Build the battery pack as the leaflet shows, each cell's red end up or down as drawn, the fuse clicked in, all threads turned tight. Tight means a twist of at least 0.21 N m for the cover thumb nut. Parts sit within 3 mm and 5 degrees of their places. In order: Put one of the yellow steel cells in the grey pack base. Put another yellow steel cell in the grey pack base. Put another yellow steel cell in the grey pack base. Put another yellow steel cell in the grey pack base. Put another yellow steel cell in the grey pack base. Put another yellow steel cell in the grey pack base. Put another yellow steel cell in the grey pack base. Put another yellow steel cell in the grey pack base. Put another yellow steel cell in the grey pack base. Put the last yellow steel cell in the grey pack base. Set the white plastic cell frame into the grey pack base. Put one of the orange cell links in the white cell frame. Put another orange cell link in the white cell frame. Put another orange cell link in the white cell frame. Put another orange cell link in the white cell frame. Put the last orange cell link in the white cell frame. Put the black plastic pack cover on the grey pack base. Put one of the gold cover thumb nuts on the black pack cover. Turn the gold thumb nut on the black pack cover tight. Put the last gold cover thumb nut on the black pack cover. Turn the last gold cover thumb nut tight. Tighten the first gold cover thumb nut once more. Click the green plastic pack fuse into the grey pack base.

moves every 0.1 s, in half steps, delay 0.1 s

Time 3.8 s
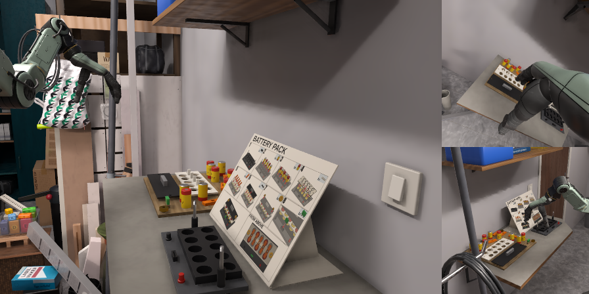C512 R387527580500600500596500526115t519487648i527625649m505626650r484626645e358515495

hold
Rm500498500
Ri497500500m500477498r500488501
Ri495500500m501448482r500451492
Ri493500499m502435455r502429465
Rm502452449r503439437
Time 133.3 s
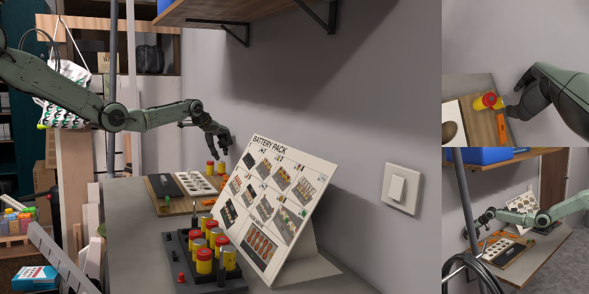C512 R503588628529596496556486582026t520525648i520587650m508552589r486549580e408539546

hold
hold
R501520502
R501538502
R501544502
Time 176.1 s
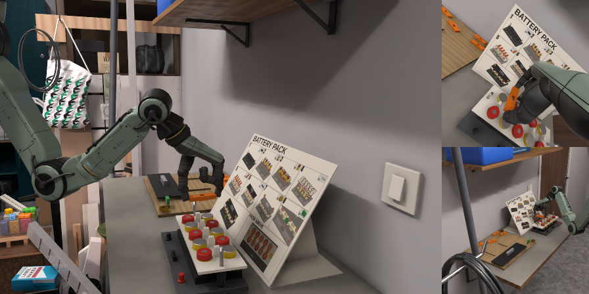C512 R489579470500600501593500537047t520511649i519600650m508553579r487550570e395571474

R523502396499508498500
R526500396499508498500
R526502396500508500500
R524508400500508500500
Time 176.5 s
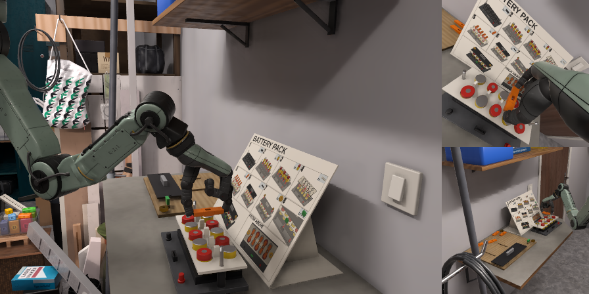C512 R493579447500600500595500531047t520511649i519600650m508553579r487550570e399565463

R520522421497508500500
R511540456
R505540484
R500522497
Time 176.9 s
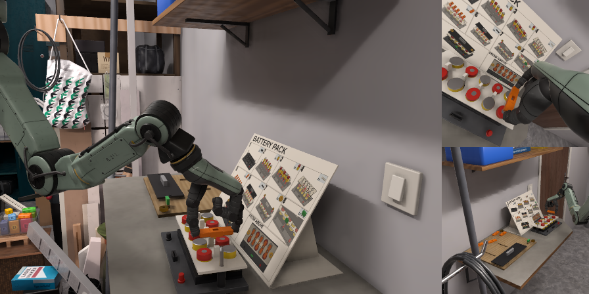C512 R498584430499600500596501527047t520511649i519600650m508553579r487550570e402561456

hold
hold
hold
hold
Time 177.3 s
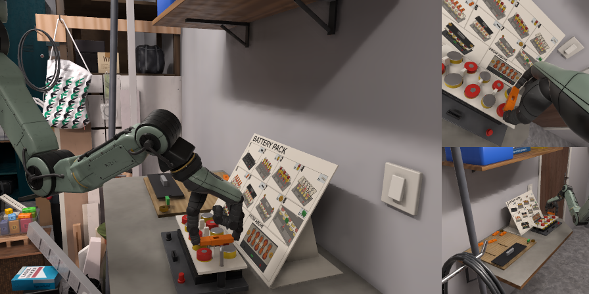C512 R498587429500600500596500527047t520511649i519600650m508553579r487550570e401562456

hold
R501504502502500499500
R503506500
R502508499
R500506500499500498500
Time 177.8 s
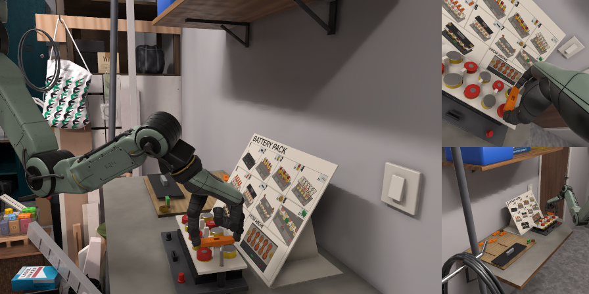C512 R498588429500600500596500527047t520511649i519600650m508553579r487550570e401562456

R500504500
R500504500
R500506500
R498510501
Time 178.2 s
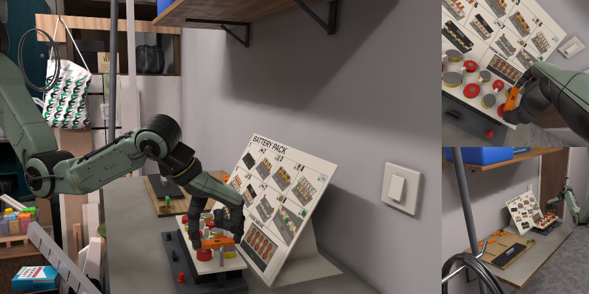C512 R498589429501600500596499527047t520511649i519600650m508553579r487550570e400562456

R498510501
R500508500
R500504500
hold
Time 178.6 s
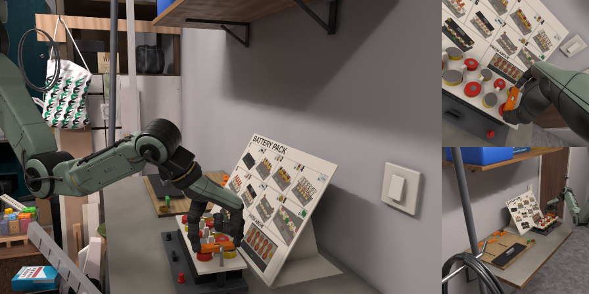C512 R498591429501600500596499527047t520511649i519600650m508553579r487550570e400563457

hold
Rt500503500i501497500
Rt501500500i500499500
Rt500499500i500501500
Rt500499500
Rt500499500i500501500
Rt500499500i500501500
Rt500495500i500506500m500500501
Rt500495500i500506500m500499505r500499505
Ri500505500m500500507r500499506
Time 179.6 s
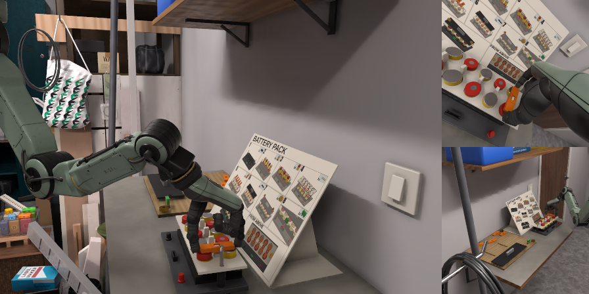C512 R498591429501600500596499527053t520507649i519604650m508553579r487550570e400563457

Rm500500507r500499507
R498486507500498500500i500501500m500500505r500499505
R495462516500496500500m500500504
R489456541499490498500r500500502
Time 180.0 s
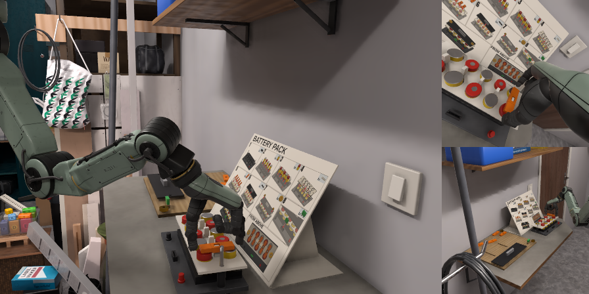C512 R498589430501600500596499528057t520504649i519608650m508553588r487548578e400563457

R479472574497482500500r500500501
R472492598496478501500
R472500605494476499500
R472502605496476498500
